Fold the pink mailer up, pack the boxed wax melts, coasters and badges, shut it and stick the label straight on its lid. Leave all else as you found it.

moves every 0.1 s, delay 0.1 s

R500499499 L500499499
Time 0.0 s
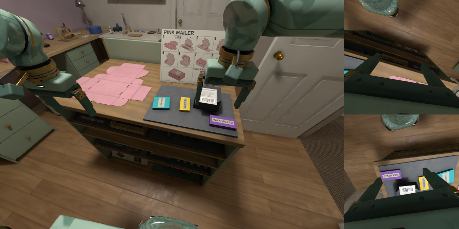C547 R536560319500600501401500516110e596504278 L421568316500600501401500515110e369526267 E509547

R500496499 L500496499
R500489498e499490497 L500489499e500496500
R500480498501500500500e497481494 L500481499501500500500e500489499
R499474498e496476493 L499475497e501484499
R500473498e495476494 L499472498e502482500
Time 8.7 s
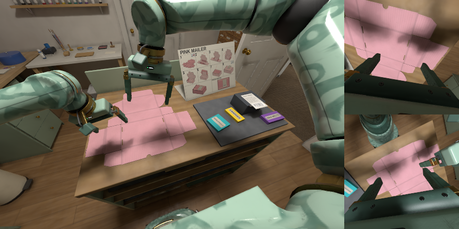C547 R477561322477595480403477501110e561507319 L441590320514596526406520474110e380540256 E482547

R469487474475526511500e504508503
R468482475471529510500e504508503
R467476478467532510500e505508503
R466471482463534508500e505511504
R466467488458535506500e505512504
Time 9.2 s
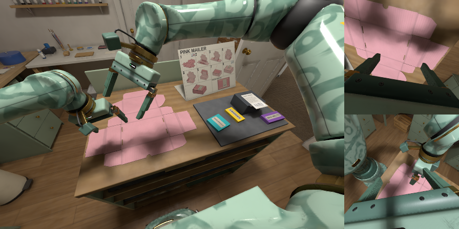C547 R460552309444571457425477562110e563511320 L441590320514596526406520474110e380540256 E482547

R468464496453536504500e506510503
R470463506449536503500e504510503
R474464516445536501500
R478469525441536499500
R483475534439535498500
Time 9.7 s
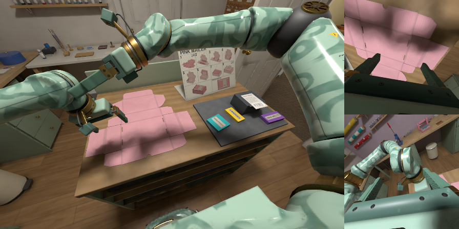C547 R445534312412527461478550584110e564516322 L441590320514596526406520474110e380540256 E482547

R488484541437535497500
R494495546436534497500
R500507548435534497500
R505518547435533497500
R511529543437533497500
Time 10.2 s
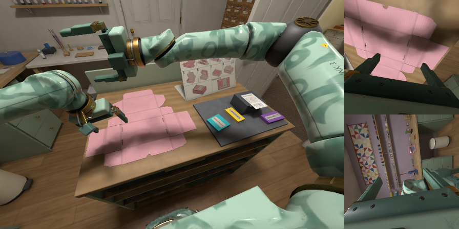C547 R441531334401509504509599485110e567521323 L441590320514596526406520474110e380540256 E482547

R517538537439533496500e506509501
R523545530442533496500e504508501
R527549521445533495500
R531553512449532493500
R534551504454532492500e504505500
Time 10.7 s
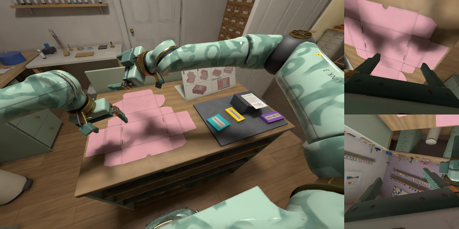C547 R452553351416540536476532409110e570526324 L441590320514596526406520474110e380540256 E482547

R536549495458531490500e505505500
R537545488463529489500e503504500
R536540484468526488500e503504500
R535534482472524488500e503504500
R533527481477521488500e503503500
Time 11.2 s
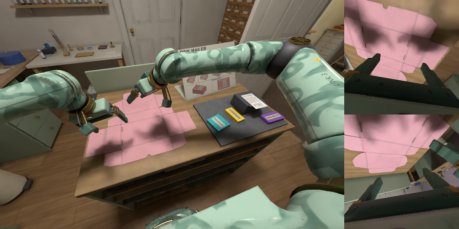C547 R471578346446578532431480431110e572529324 L441590320514596526406520474110e380541256 E482547

R530522481481518488500e502502500
R526517482484515489500e501502500
R522512484487512491500e501502500
R517508487490509493500e501501500
R513506490493506494500
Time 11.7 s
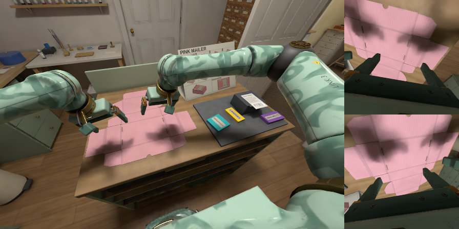C547 R485588337469594517411477461110e574530324 L441590320514596526406520474110e380540256 E482547

R508503494496504496500
R503501497
R501500499
hold
hold
